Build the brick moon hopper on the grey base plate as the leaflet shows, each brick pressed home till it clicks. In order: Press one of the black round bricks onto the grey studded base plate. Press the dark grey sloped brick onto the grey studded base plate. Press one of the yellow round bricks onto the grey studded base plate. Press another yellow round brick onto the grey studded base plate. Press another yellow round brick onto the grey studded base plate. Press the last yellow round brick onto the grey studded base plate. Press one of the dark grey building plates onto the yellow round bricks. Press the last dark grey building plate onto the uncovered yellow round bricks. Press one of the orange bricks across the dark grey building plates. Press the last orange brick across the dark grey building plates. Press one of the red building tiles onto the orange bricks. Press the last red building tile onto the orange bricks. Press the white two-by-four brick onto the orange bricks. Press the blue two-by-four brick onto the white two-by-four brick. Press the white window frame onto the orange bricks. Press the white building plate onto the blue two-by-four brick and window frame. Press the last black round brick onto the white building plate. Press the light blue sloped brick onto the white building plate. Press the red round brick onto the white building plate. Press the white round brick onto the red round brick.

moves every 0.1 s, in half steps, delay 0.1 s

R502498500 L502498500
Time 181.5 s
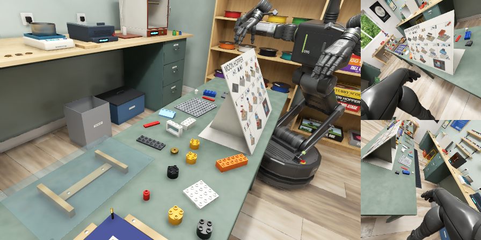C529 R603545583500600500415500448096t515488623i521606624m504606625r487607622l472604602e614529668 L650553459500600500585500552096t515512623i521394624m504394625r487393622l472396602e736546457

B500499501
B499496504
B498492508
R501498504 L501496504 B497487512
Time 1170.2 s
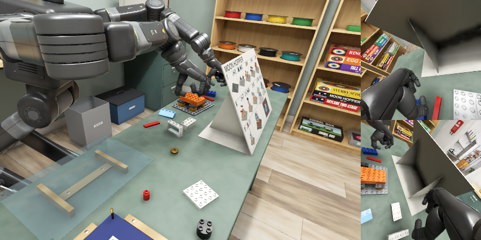C529 R515570413501600499598500518024t517519606i516574608m506543574r490540566l478539559e457520333 L552587493500600500400500493014t517474606i517432608m506456574r490460566l479461560e466512538

L495502497500432500500
L495500497500434500500
L495500497500436500500
L495502497502444500500
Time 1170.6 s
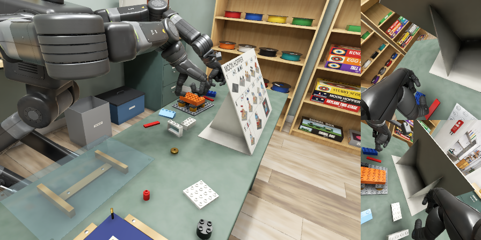C529 R515570413501600499598500518024t517519606i516574608m506543574r490540566l478539559e458520333 L552587493500600500414500449014t517474606i517432608m506456574r490460566l479461560e471512530

L496504497502458500500
L496508497500474500500
L496516499
L496520499
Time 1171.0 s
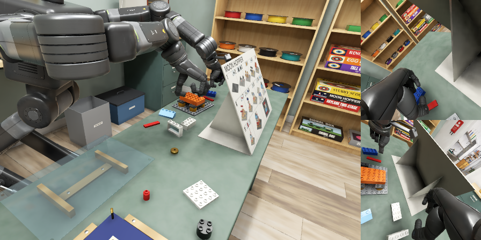C529 R515570413501600499598500518024t517519606i516574608m506543574r490540566l478539559e458520333 L551588493500600500430500428014t517474606i517432608m506456574r490460566l479461560e474514523

L496518499
L498510500
hold
hold
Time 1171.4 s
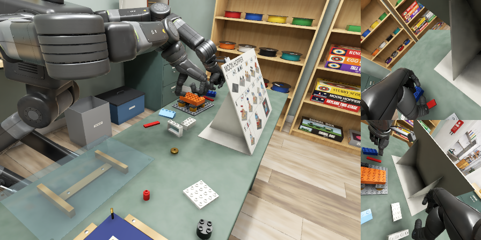C529 R515570413501600499598500518024t517519606i516574608m506543574r490540566l478539559e458520333 L551591493500600500430500428014t517474606i517432608m506456574r490460566l479461560e474516523

L496500497
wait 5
L496494499t500495500i501505500e504500493
L496484499
L495464497500508500500i500505500
L492452498500520500500t500498500i500505500
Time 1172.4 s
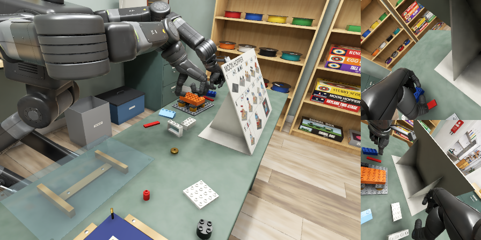C529 R515570413501600499598500518024t517519606i516574608m506543574r490540566l478539559e458520333 L551590493500600500430500428009t517470606i518436608m506456574r490460566l479461560e474514522

L490454500500538500500i500505500
L486468499500552500500t500498500i501505500
L484486499500562500500t500497500i501505500e475498554
L482496498500566500500t500496500i501505500
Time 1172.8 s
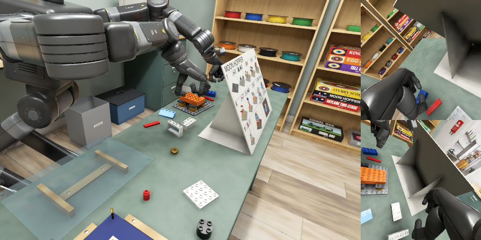C529 R515570413501600499598499518024t517519606i516574608m506543574r490540566l478539559e458520333 L550581493500600500415500447004t517468607i518441608m506456574r490460566l479461560e470510530

L482500498500568500500i500505500
L482500498500568500500t500497500i500505500
L484502499500568500500t500497500
L484500499500566500500t500497500e478524538
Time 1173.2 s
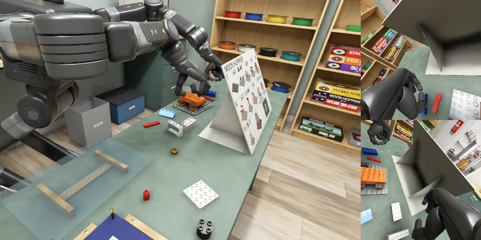C529 R515570413501600499598500518024t517519606i516574608m506543574r490540566l478539559e458520333 L547581493500600500400500490000t518464607i519447608m506456574r490460566l479461560e464510541

L482502500500566500500t500496500e484522529
L484502499500560500500t500495499
L486512499500548500500t500500499i500501499
L490528498500534500500t501498498i501503498m500500498r500500499l500500499
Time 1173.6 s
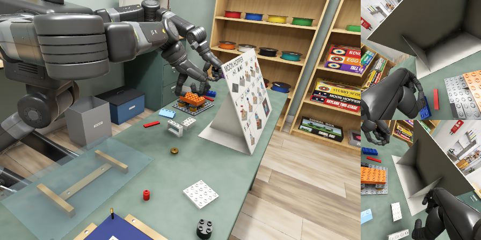C529 R515570413501600499598500518024t517519606i516574608m506543574r490540566l478539559e458520333 L544581494500600500406500535000t517460607i519448609m506456574r490460566l479461560e460513548

L492548498500518500500m500500497r500500497l500500497
L492560498500508500500t500497499m500500497
L495550497m500500497r500500497l501500497
L495530497t500498499m500500497r500499498l500499498
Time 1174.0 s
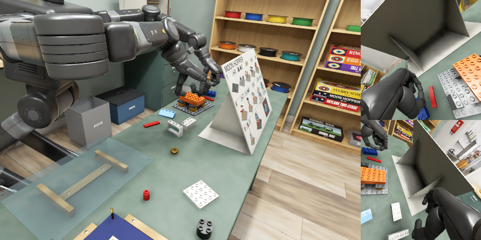C529 R515570413501600499598499518024t517519606i516574608m506543574r490540566l478539559e458520333 L543589494500600500413500549000t518461606i520449608m506456572r490460564l479461557e460519550

L496512497r500499498
L495506497
Lm500500499
hold
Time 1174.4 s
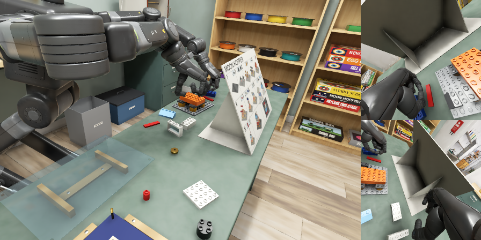C529 R515570413501600499598499518024t517519606i516574608m506543574r490540566l478539559e457520333 L543593494500600500413500549000t517460606i520449608m506456569r490459561l478460555e460522549

hold
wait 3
L496512497e508510491
L498526498
L496538497
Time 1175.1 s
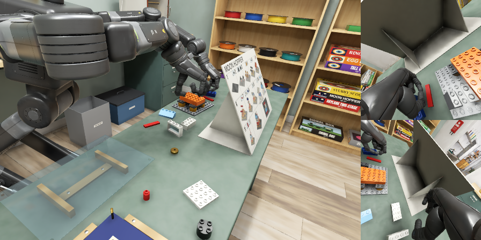C529 R515570413501600499598499518024t517519606i516574608m506543574r490540566l478539559e458520333 L544595494500600500413500549000t517460606i520449608m506456568r490459561l478460555e461521549

L496542497
L495538497
L495530497t500499499
L495522497
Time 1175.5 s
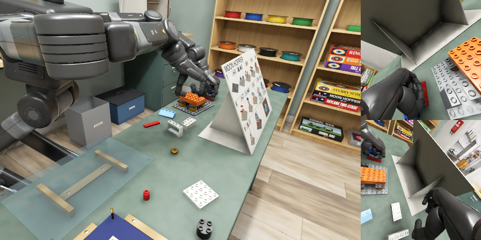C529 R515570413501600499598500518024t517519606i516574608m506543574r490540566l478539559e457520333 L544602494500600500413500549000t517460606i520449608m506456568r490459561l478460555e462525548

L496518497i500501499
L503512496i500501499
L509510498t500497499i500501500
L525510497t501496499i500502500m500500499r500499498l501500499
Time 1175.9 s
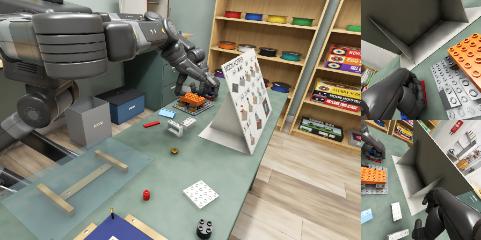C529 R515570413501600499598499518024t517519606i516574608m506543574r490540566l478539559e457520333 L545604494500600500413501550000t517461605i520450606m506456568r490459561l478460555e462527547

L537510497m500499498l500499498
L533508496m500500497r500499498
L519508498i500503499m500500498r500499498l500499498
L507498497e511512484
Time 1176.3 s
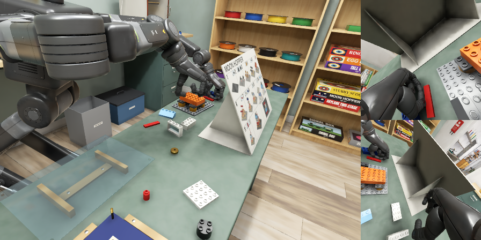C529 R515571413500600499598500518024t517519606i516574608m506543574r490540566l478539559e458520333 L552606493499600500413500550000t518461606i519450607m506456566r490458559l478459553e466530543

L498496498e506506489
L496486497m500499499
L496476497
L496464497t500500499i500498499m500500502r500501501l501501501
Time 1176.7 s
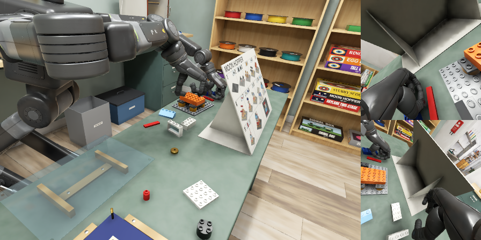C529 R515570413501600499598499518024t517519606i516574608m506543574r490540566l478539559e457520333 L553604494500600500413500550000t518461606i519450607m506455565r490458558l478458552e467529541

L495460497t500507501i499489501m500502504r500501502l501502503
L495470497t500511501i498484500m500501508r500502507l501502506
Lt500511501i498486501m500500505l500501505
Lt500507500i499492500m500500505
